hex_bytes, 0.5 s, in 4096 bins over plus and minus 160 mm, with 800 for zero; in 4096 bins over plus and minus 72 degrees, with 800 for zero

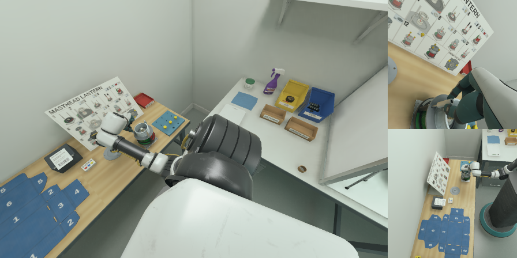R -355 586 428, 13 98 14, -52 -5 85, 1, tips 15 35 124, 16 56 126, 6 46 63, -10 43 56, -22 42 51. Base. Head -69 54. Camera 1553, 0 81 59, 100 0 0

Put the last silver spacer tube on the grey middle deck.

8347EF910800800800FFF80E801800800800800800800800800800800800800800800800800800800
